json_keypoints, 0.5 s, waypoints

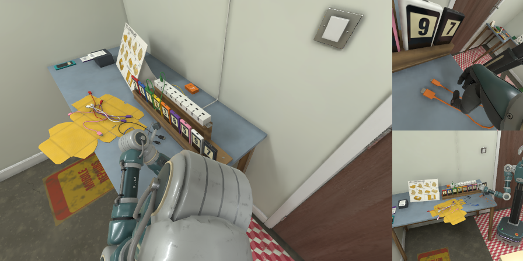R 176 -410 835, -2 -6 -100, -95 30 0, 8, tips 18 31 107, 18 63 108, 6 43 74, -10 40 66, -22 39 60. Base. Head -85 48. Camera 59 -82 1471, 6 -67 -74, -100 -9 0
{"arm": {"points": [178.5, -401.7, 954.5, 189.1, -413.7, 834.7, 162.8, -405.4, 834.8], "thumb": [17.7, 30.8, 106.5], "index": [17.8, 63.3, 107.7], "middle": [6.3, 43.3, 74.1], "ring": [-10.0, 39.9, 66.3], "little": [-21.7, 38.9, 59.7]}, "base": [0.0, 0.0, 0.000], "head": [-1.482, 0.834]}

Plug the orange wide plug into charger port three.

{"arm": {"points": [175.2, -418.6, 934.7, 185.8, -430.3, 814.9, 159.4, -422.5, 815.0], "thumb": [17.7, 30.8, 106.3], "index": [17.2, 63.1, 107.5], "middle": [6.3, 43.7, 73.8], "ring": [-10.1, 40.0, 66.4], "little": [-21.2, 39.6, 59.6]}, "base": [-0.5, 0.1, -0.001]}
